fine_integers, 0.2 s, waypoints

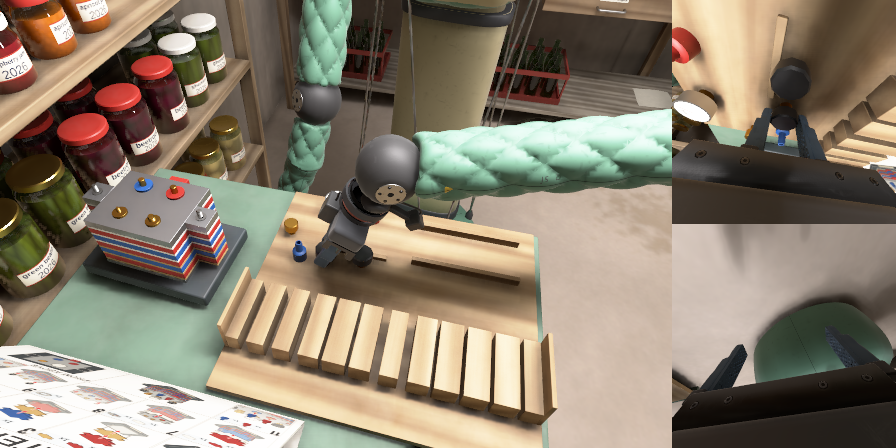R 267 -297 198, -36 34 -87, -87 -46 18, 110. L 702 -28 879, 5 -42 -91, 99 12 -1, 35. Base. Camera 1115 158 1441, -62 -25 -74, -37 93 -1
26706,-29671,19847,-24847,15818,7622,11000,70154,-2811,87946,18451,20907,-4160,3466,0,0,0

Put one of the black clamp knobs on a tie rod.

26707,-29672,19861,-24844,15816,7621,11000,70152,-2816,90126,18452,20899,-4160,2966,1,1,-2
